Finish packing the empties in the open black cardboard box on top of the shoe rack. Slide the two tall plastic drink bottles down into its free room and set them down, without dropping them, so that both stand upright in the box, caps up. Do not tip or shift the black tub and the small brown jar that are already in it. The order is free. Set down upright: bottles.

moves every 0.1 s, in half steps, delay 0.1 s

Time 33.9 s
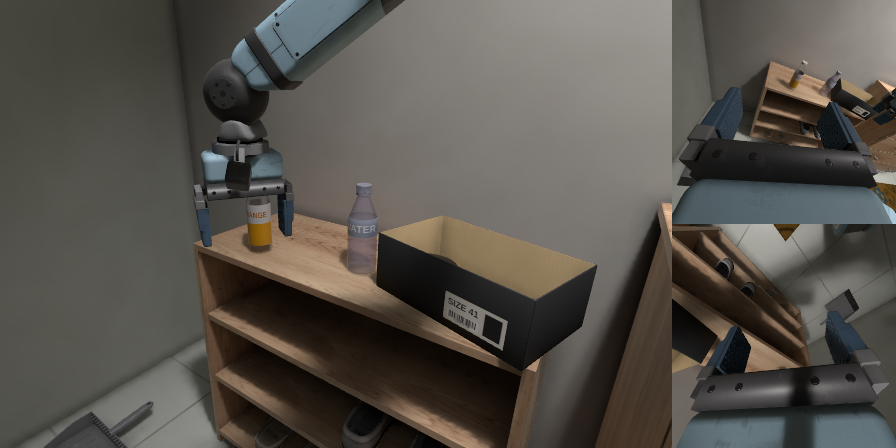C520 R466552374500600500407500463094e544446354 L328519396558507581581482444094e235525284

hold
R503500509
R512498522500498500496
R522496539499490497500
R528494552498480492494
R529494553498474489500
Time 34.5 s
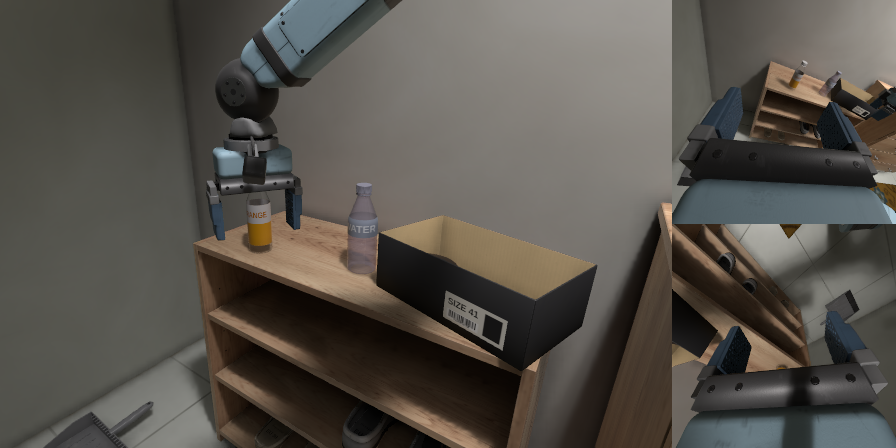C520 R470551382503600499411502455088e543444355 L328519396558507581581482444094e235525284

R528494548498470489500
R524494543499468487500
R521496538499466487496
R522496536499466487500e486490517
R522496536499468487500e483486518
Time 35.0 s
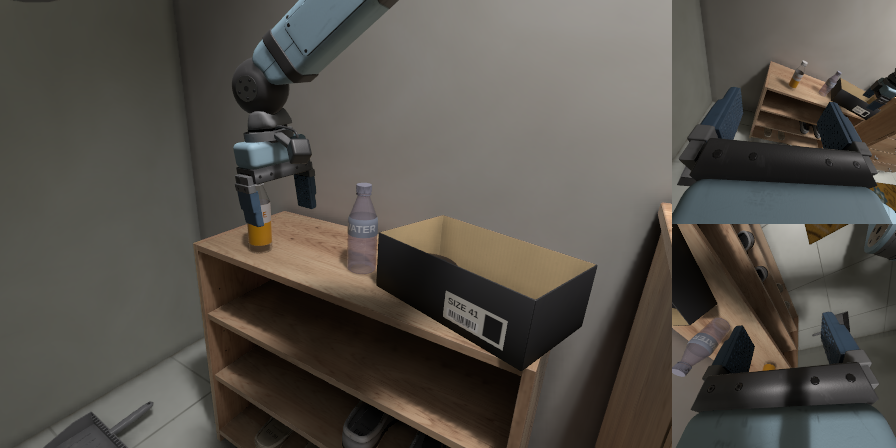C520 R477550394515599500429511430084e541442358 L328519396558507581581482444094e235525284

R519496537499468487500
R520496535499468487496
R522496536499466487500
R519496537498466489500
R519496537499468487500
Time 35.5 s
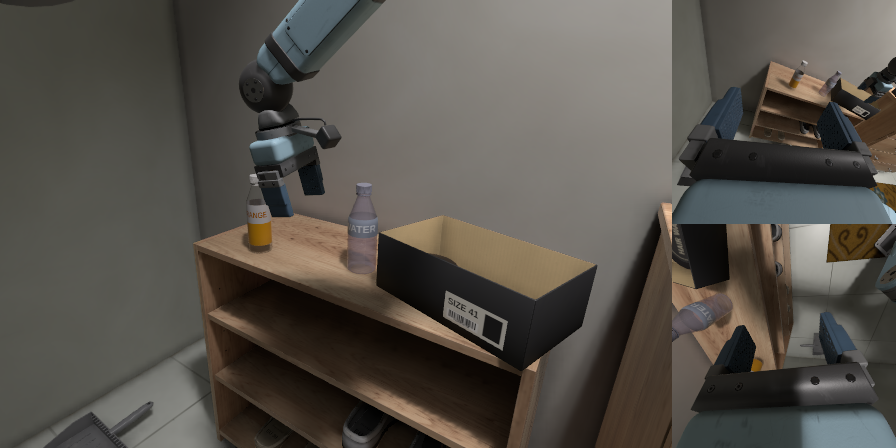C520 R483549404525597505457516411080e536439363 L328519396558507581581482444094e235525284

R521494538499468487497
R522496536499468487500
R520496535499468487500
R519494537499466487500
R519494537498466489496e478482514
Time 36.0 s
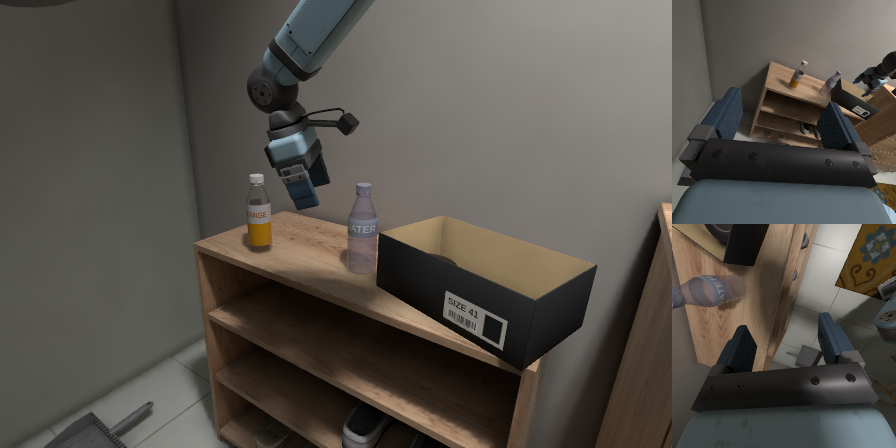C520 R488547415534593514489518402077e531435367 L328519396558507581581482444094e235525284

R519496537498468489500
R519496537499468487500
R521496538499468487500
R519496537499468487496
R518494538499466487500
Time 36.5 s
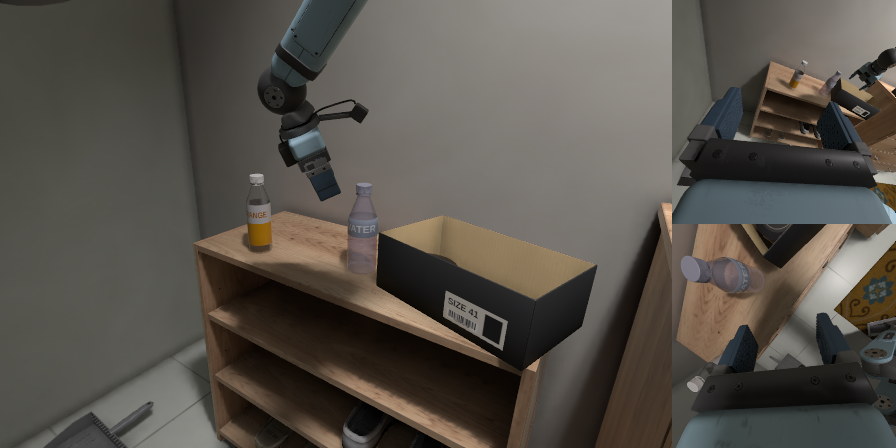C520 R493546425539589523522516404069e527431370 L328519396558507581581482444094e235525284

R519494537499466487500
R519496537498468489500
R519496537498468489497
R518494538499468487500
R516494537499468487500
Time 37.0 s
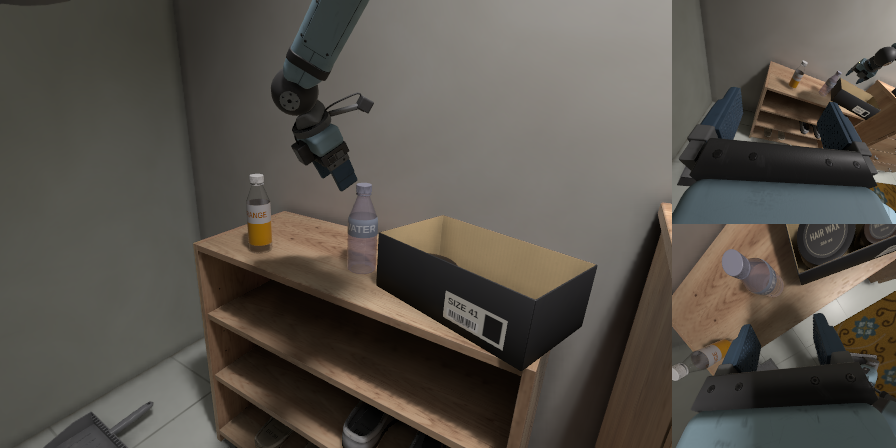C520 R499545436540585535553510416066e523428372 L328519396558507581581482444094e235525284

R518496538499466487500
R522494543499466487500
R523494549499470490500e483492511
R527494557499474490500
R527494554498480492500
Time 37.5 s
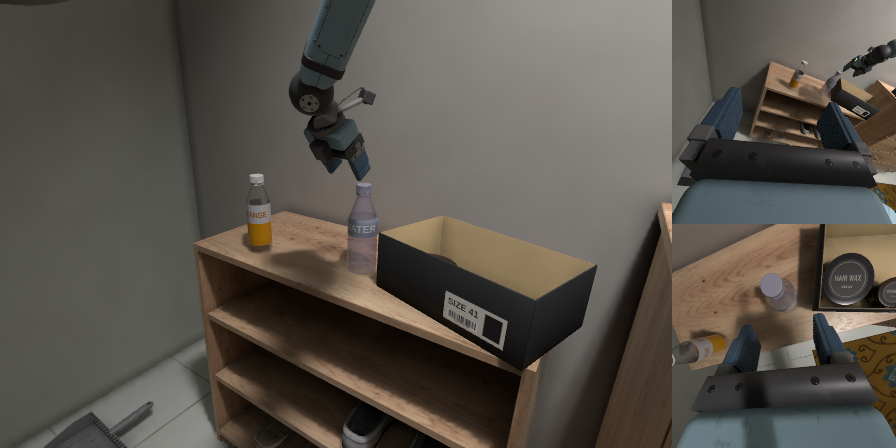C520 R505543449537581545576501435066e519427375 L328519396558507581581482444094e235525284

R520494542499488497500
R512496525
R506498509
R502500501501500498500
hold
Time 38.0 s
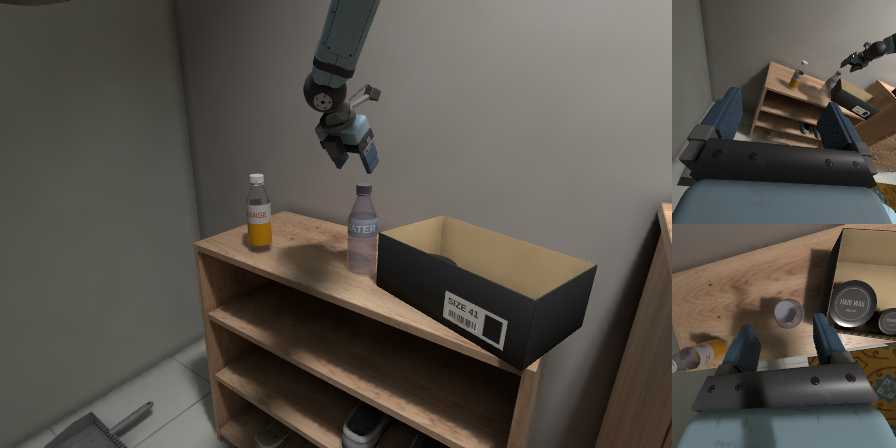C520 R508543455536580547579500439066e517427377 L328519396558507581581482444094e235525284

R500500500500500500493
R503508502
R508518510500500500486
R516534520
R522546529500500500493
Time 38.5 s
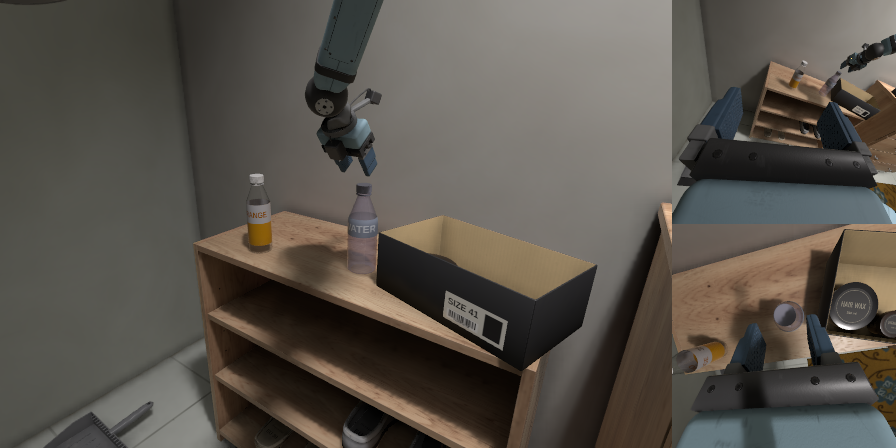C520 R509547457536580547579500439052e517431379 L328519396558507581581482444094e235525284

R523548527
R517538521
R513526516
R508518513
R506512506
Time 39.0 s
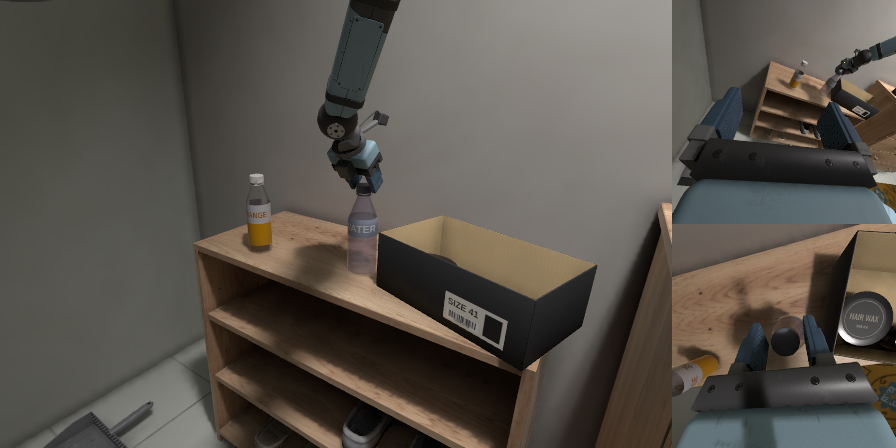C520 R514556463536580547579500439045e517439384 L328519396558507581581482444094e235525284

hold
R500500500
hold
R500500500500500500497
R500502500500500500496
hold
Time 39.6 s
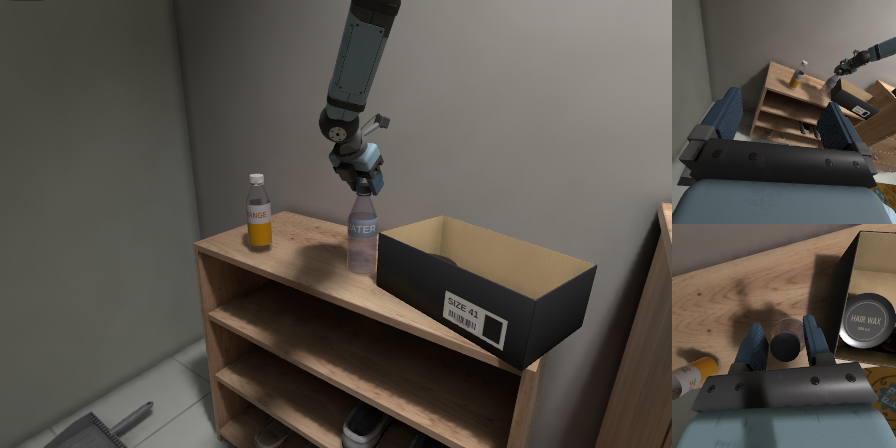C520 R514557463536580547579500439042e517440384 L328519396558507581581482444094e235525284

R500500500500500500497
hold
R500500500500500500497
hold
R500500500500500500497
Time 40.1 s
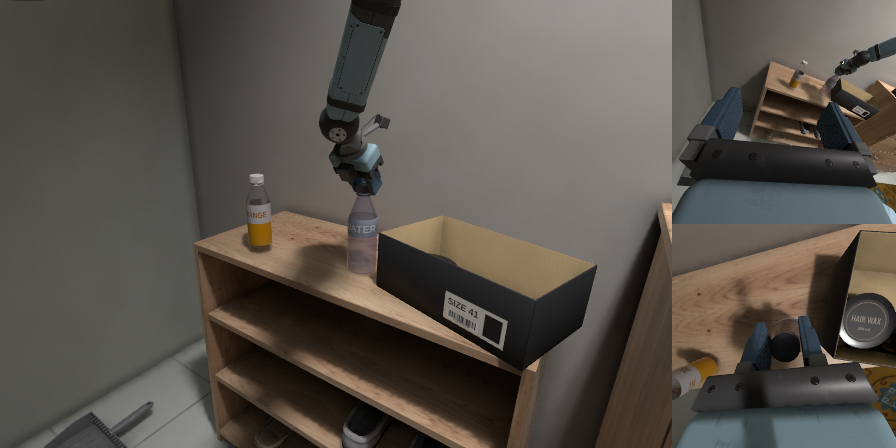C520 R514557463536580547579500439035e517440384 L328519396558507581581482444094e235525284

hold
hold
hold
R500490500
R500474500
R500450500
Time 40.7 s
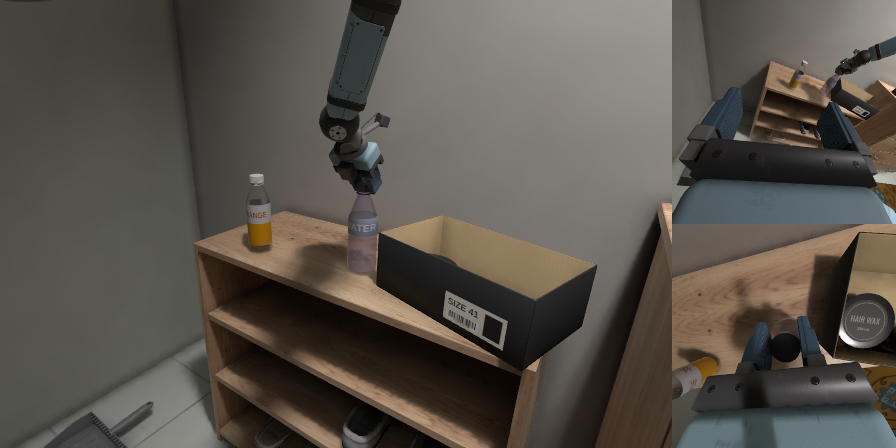C520 R514555463536580547579500439033e517438383 L328519396558507581581482444094e235525284

R500424500
R500408500
R501402498
R512402493
R524408485
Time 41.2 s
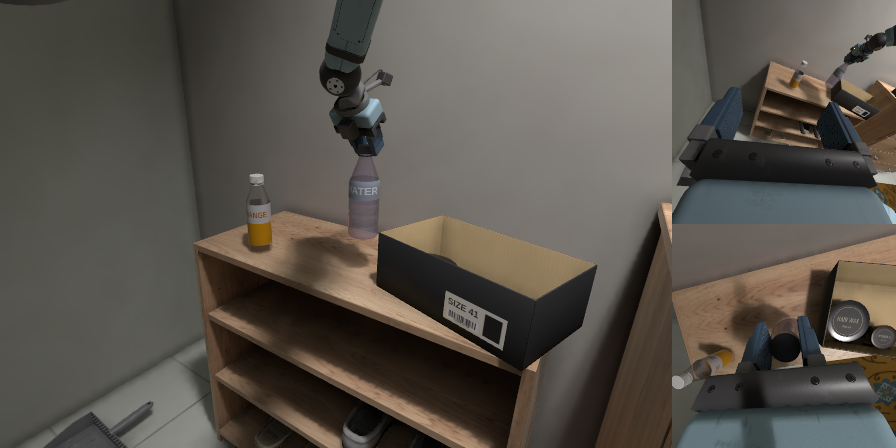C520 R515530463536580547579500439033e516421373 L328519396558507581581481444094e235525284

R543422476e510450442
R559440465e517460439
R575460456500502500500e527472438
R584480450e529482442
R588492448e526488447
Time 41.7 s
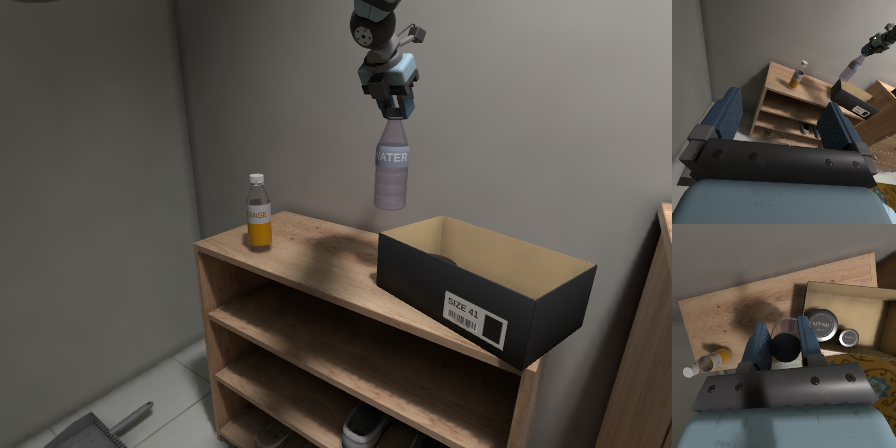C520 R533515452536580547579500439033e522411356 L328519396558507581581482444094e235525284

R588498448
R585500448
R586500447
R588500448
R588502448
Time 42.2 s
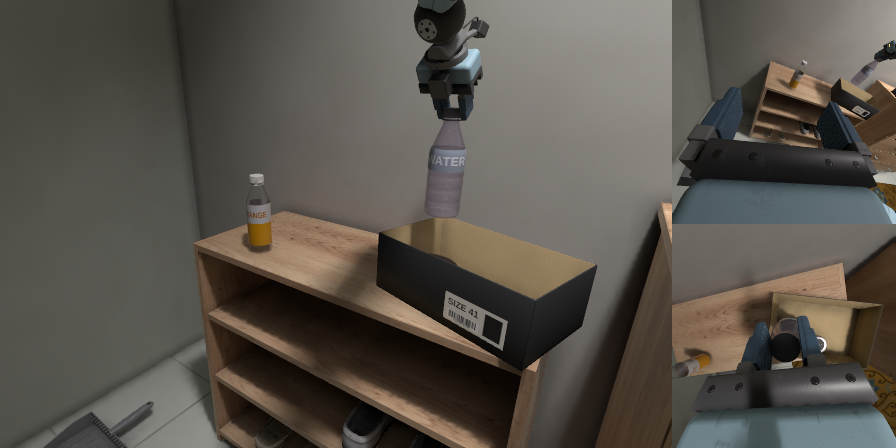C520 R557515438536580547579500439033e529410343 L328519396558507581581482444094e235525284

R582512449e514502476
R576522455
R558528467
R535530480
R517520489
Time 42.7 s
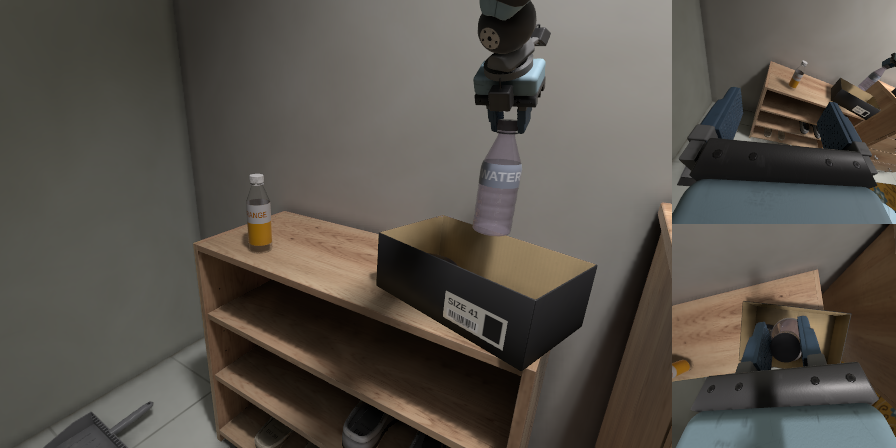C520 R575521427536580547579500439033e533413339 L328519396558507581581482444094e235525284

R505508496
hold
hold
R500502500
R500514500
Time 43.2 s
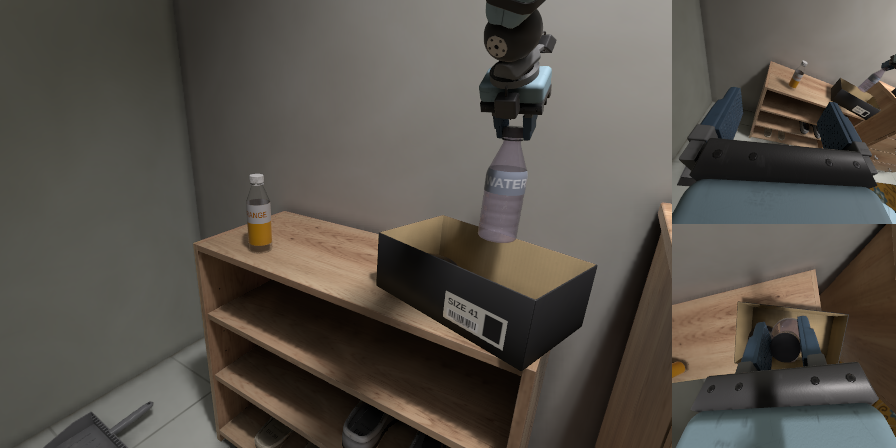C520 R575522427536580547579500439033e534414339 L328519396558507581581482444094e235525284

R500530500
R499552502
R500572500
R500580500
R500580500
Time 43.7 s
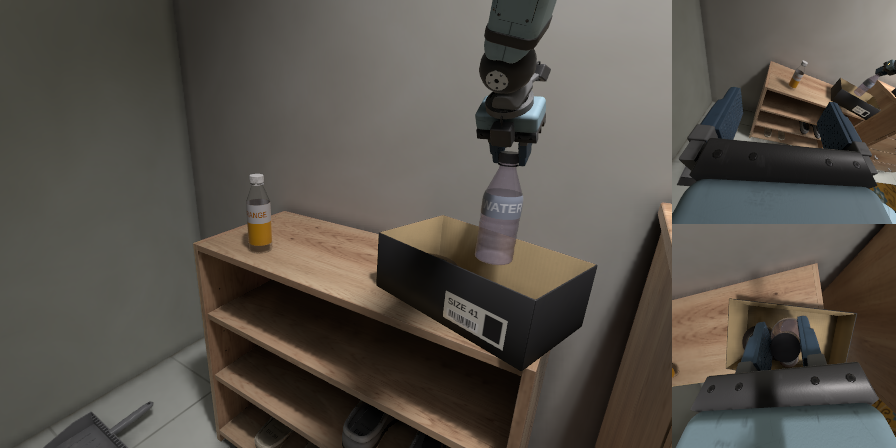C520 R575538427536581547579500439033e542426340 L328519396558507581581482444094e235525284

R500574500
R500566500
R500550500
R498532499
R498520499
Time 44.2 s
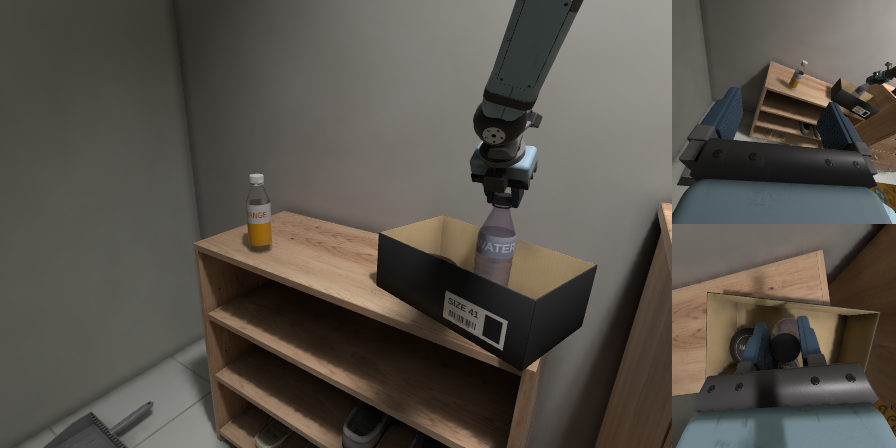C520 R575554427536580547579500439033e548441341 L328519396558507581581482444094e235525284

R500514500
R500510500
hold
hold
hold
R500500500500500500527
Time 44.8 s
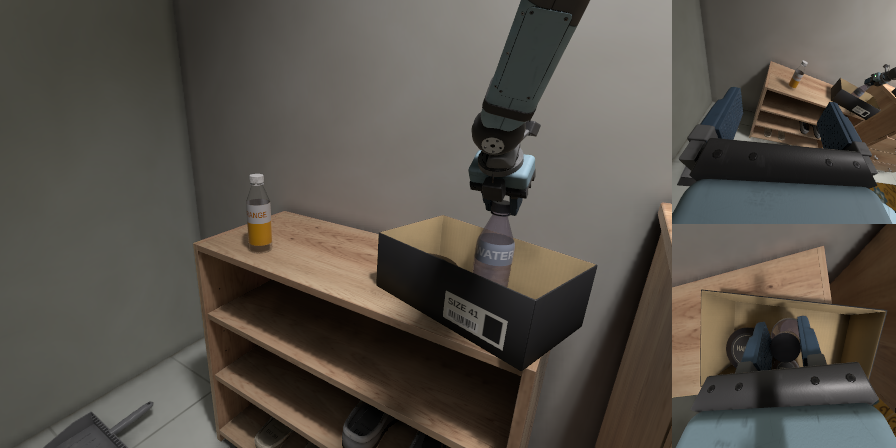C520 R575556427536580547579500439033e549443341 L328519396558507581581482444094e235525284

hold
hold
hold
hold
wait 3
R497482501
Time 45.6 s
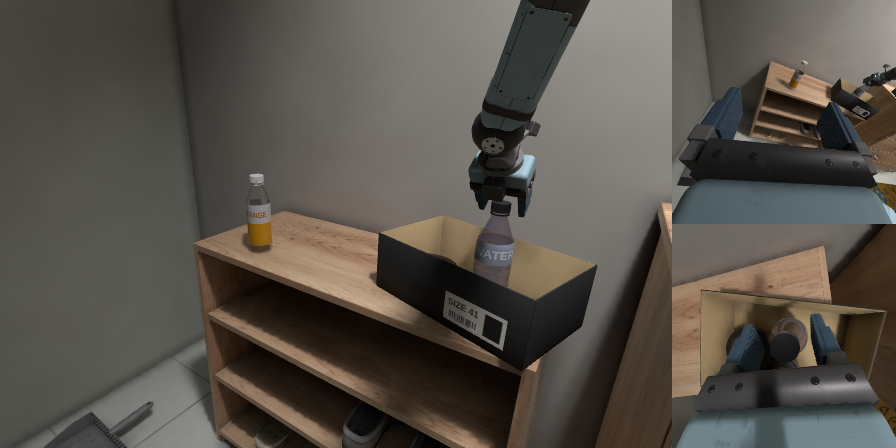C520 R575556427536580547579500439060e549443341 L328519396558507581581482444094e235525284

R492464504
R477444509e486460493
R460436517e484456492
R437452525
R417476534
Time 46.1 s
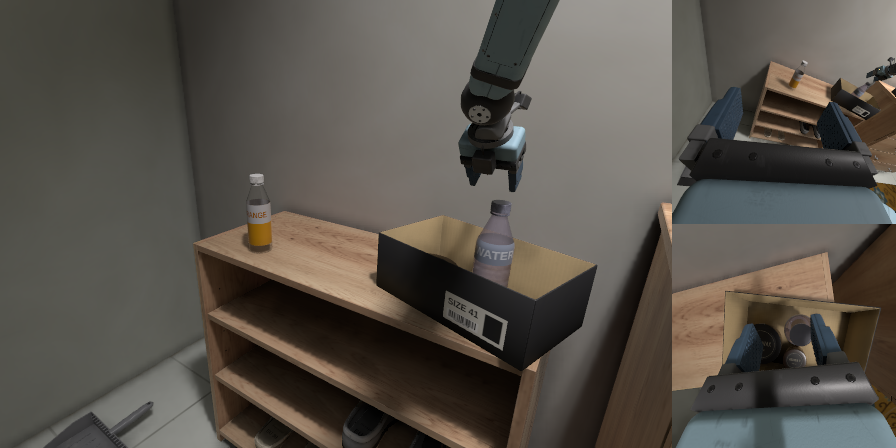C520 R566542431537580547579500439060e546433340 L328519396558507581581482444094e235525284

R407494542500498500500
R403502544500496500500
R402504543500492500500
R402502543500490500500
R400502542500488500500
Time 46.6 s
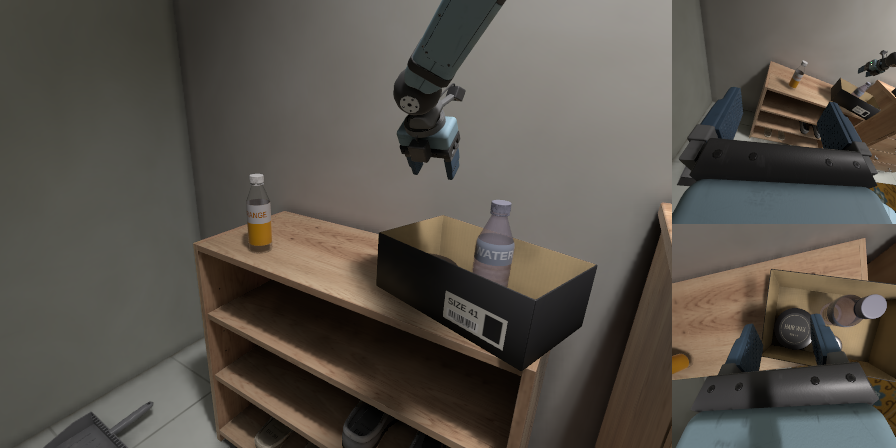C520 R539542442534580548582500443060e548443345 L328519396558507581581482444094e235525284

R402504543500488500500
R402504543499488502500
R401504544501488503500
R402504543502488501500
R402504543500486500500e494682520
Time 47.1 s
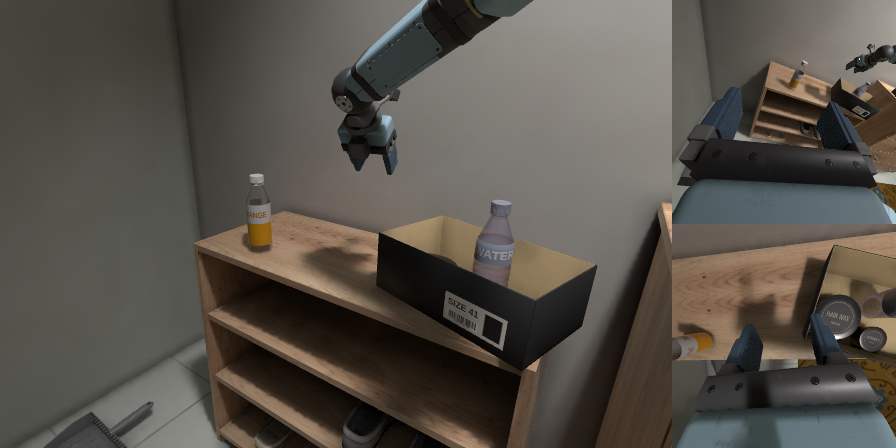C520 R512543453528581552588500452060e551473351 L328519396558507581581482444094e235525284

R402502543500486500500e471682529
R398502545502488501500
R399504543502488501500
R399502543501488498500
R400502542501488498500
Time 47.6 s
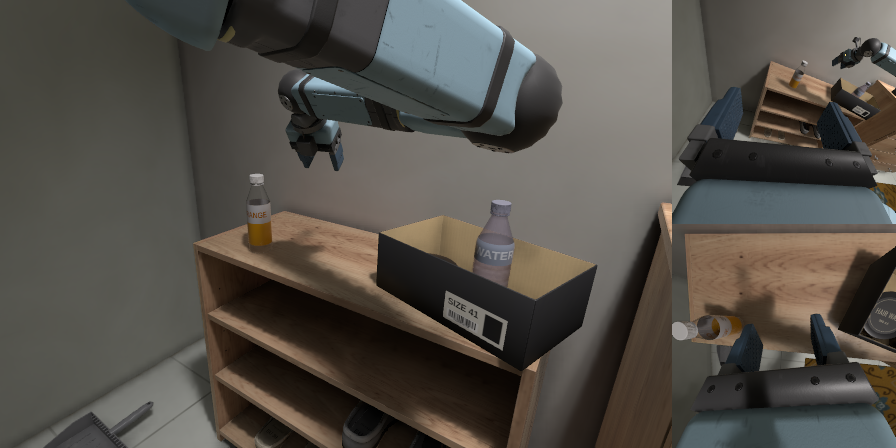C520 R484543465522581555593500463060e537512362 L328519396558507581581482444094e235525284

R400502542500488500500
R400502542500488500500
R402502543502488501500
R406502540502492501500
R413502536500496500500
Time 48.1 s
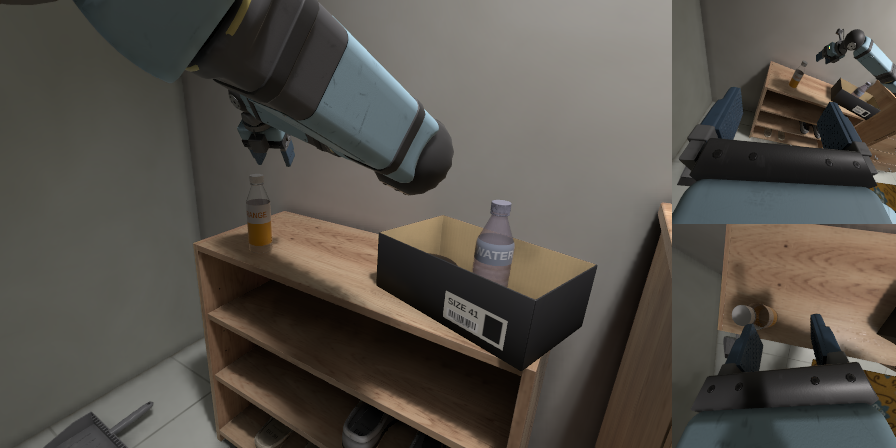C520 R456544476516581557596500473060e516525378 L328519396558507581581482444094e235525284

R433502528500498500500
R456502519
R480500508
R494500501
hold
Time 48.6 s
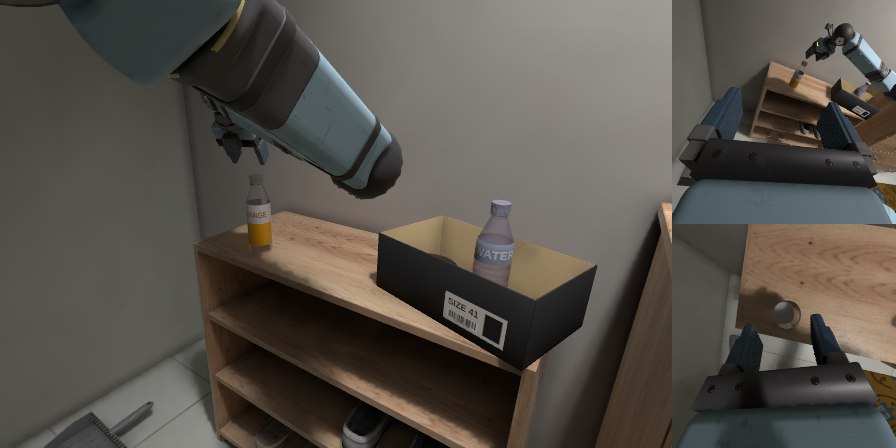C520 R446544481516581557597500474060e506528384 L328519396558507581581482444094e235525284

hold
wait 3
R503500499
hold
hold
hold
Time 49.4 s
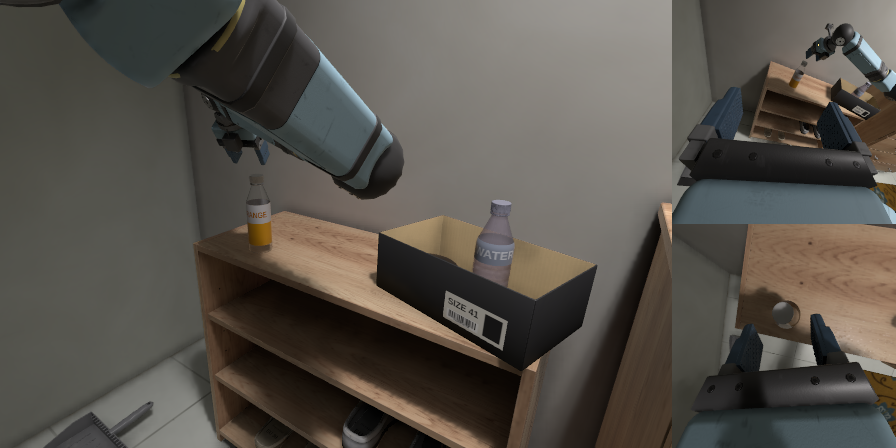C520 R446544481516581557597500474060e506528383 L328519396558507581581482444094e235525284

R502510508500498500497
R503524517
R507540526
R508548534502500501497
R506542531
R504532522500500500497
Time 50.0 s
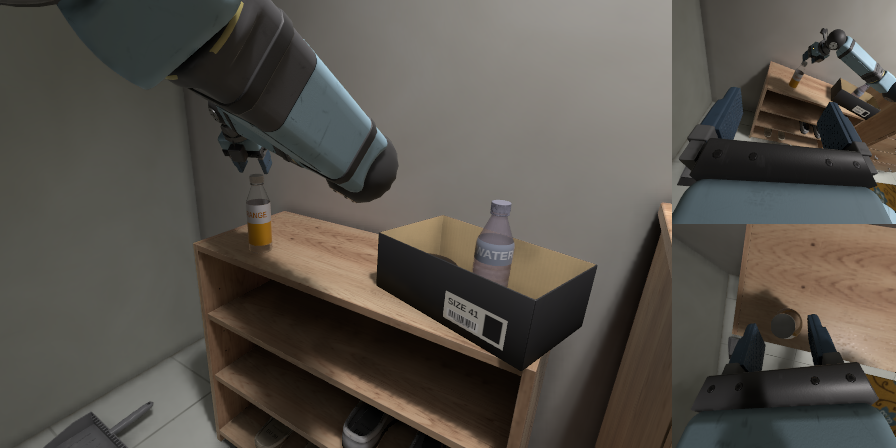C520 R448553487515581557597500475054e503530384 L328519396558507581581482444094e235525284

R504524515
R502518511500500500497
hold
R501502503500500500497
hold
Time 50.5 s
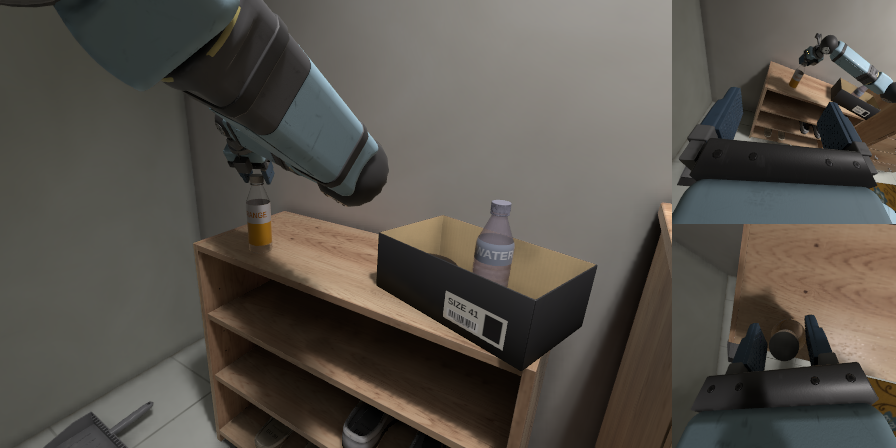C520 R448558490515581557597500475045e501530385 L328519396558507581581482444094e235525284

hold
hold
hold
R498498499
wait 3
R499500502500500500497
R499500502500500500496
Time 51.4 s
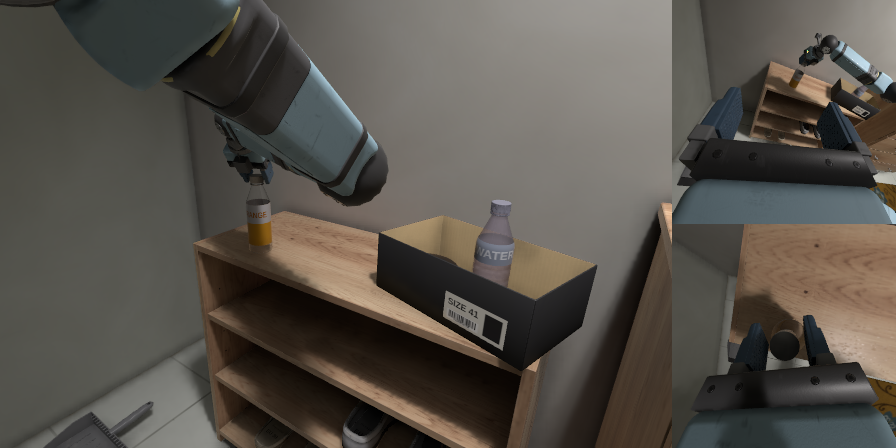C520 R448558490515581557597500475045e501530385 L328519396558507581581482444094e235525284

R500500500
hold
R500500500500500500497
hold
R500500500500500500497
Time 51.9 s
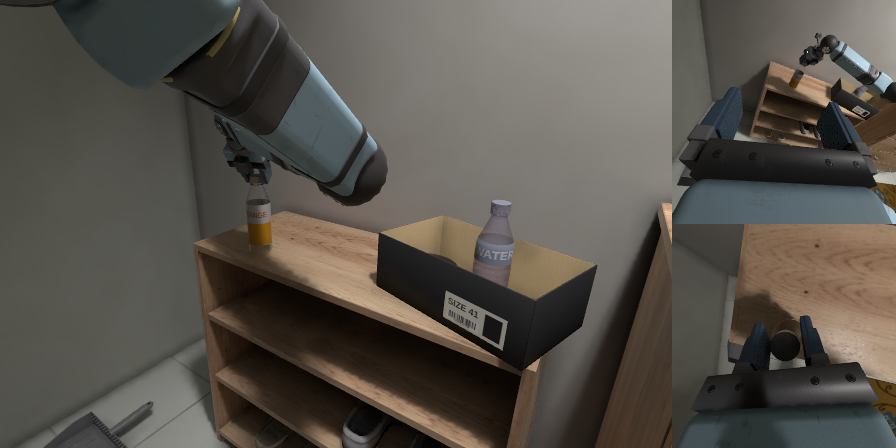C520 R448558491515581557597500475038e501530385 L328519396558507581581482444094e235525284

hold
R500500500500500500497
hold
R500500500500500500497
hold
R500492500
R500474500500500500496
